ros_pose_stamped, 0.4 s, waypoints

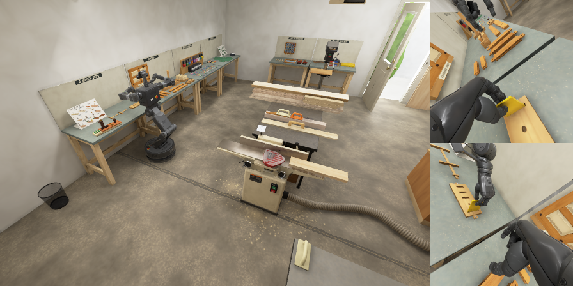R 339 -430 1066, -1 0 -100, 87 49 -1, 40, tips 15 9 124, 15 84 125, 6 44 74, -10 40 66, -22 39 59. L 439 -209 947, 0 0 -100, 1 100 0, 1, tips 15 -38 124, 23 -54 125, 6 -54 125, -10 -41 57, -21 -41 52. Base. Camera -2097 2015 2289, 36 -72 -59, -90 -44 -1
right_pose: {position: {x: 0.3392, y: -0.4295, z: 1.0663}, orientation: {x: -0.507, y: -0.862, z: 0.002, w: 0.002}}
right_gripper: {position: 0.0403}
right_thumb: {thumb_x: 0.0151, thumb_y: 0.0086, thumb_z: 0.1244}
right_index: {index_x: 0.0151, index_y: 0.0843, index_z: 0.1254}
right_middle: {middle_x: 0.0063, middle_y: 0.0435, middle_z: 0.0741}
right_ring: {ring_x: -0.0102, ring_y: 0.0403, ring_z: 0.0658}
right_little: {little_x: -0.0217, little_y: 0.0390, little_z: 0.0595}
left_pose: {position: {x: 0.4391, y: -0.2089, z: 0.9470}, orientation: {x: 0.003, y: 1.000, z: 0.001, w: 0.000}}
left_gripper: {position: 0.0005}
left_thumb: {thumb_x: 0.0149, thumb_y: -0.0383, thumb_z: 0.1237}
left_index: {index_x: 0.0232, index_y: -0.0536, index_z: 0.1249}
left_middle: {middle_x: 0.0058, middle_y: -0.0540, middle_z: 0.1245}
left_ring: {ring_x: -0.0098, ring_y: -0.0409, ring_z: 0.0568}
left_little: {little_x: -0.0215, little_y: -0.0408, little_z: 0.0516}
base: {forward: 0.0000, left: 0.0000, turn_left: 0.000}

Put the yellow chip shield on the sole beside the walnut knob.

right_pose: {position: {x: 0.3391, y: -0.4295, z: 1.0663}, orientation: {x: -0.507, y: -0.862, z: 0.002, w: 0.001}}
right_gripper: {position: 0.0400}
right_thumb: {thumb_x: 0.0151, thumb_y: 0.0087, thumb_z: 0.1244}
right_index: {index_x: 0.0151, index_y: 0.0845, index_z: 0.1254}
right_middle: {middle_x: 0.0063, middle_y: 0.0436, middle_z: 0.0734}
right_ring: {ring_x: -0.0103, ring_y: 0.0404, ring_z: 0.0654}
right_little: {little_x: -0.0212, little_y: 0.0395, little_z: 0.0592}
left_pose: {position: {x: 0.4209, y: -0.1547, z: 0.9697}, orientation: {x: 0.005, y: 1.000, z: 0.001, w: 0.000}}
left_gripper: {position: 0.0000}
left_thumb: {thumb_x: 0.0163, thumb_y: -0.0501, thumb_z: 0.1196}
left_index: {index_x: 0.0216, index_y: -0.0469, index_z: 0.1230}
left_middle: {middle_x: 0.0054, middle_y: -0.0488, middle_z: 0.1220}
left_ring: {ring_x: -0.0100, ring_y: -0.0431, ring_z: 0.0557}
left_little: {little_x: -0.0214, little_y: -0.0415, little_z: 0.0508}
base: {forward: 0.0000, left: 0.0002, turn_left: 0.000}
